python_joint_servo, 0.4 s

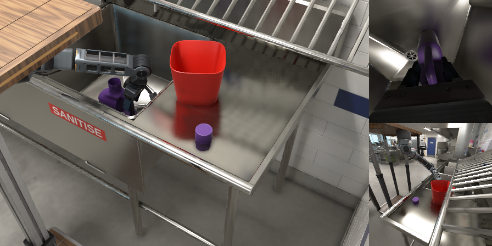R joints -49 57 106 91 134 93 32, 785 49 728, -4 31 -95, -99 -11 1, 54. Torso joints 390. Camera -140 -819 1891, 58 38 -72, 54 -84 -1
arm.servo_j([-0.857, 0.987, 1.843, 1.594, 2.344, 1.629, 0.564])
arm.gripper.move(0.054)
torso.move(0.390)

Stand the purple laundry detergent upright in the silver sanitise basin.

arm.servo_j([-0.954, 0.989, 1.674, 1.794, 2.257, 1.772, 0.617])
arm.gripper.move(0.094)
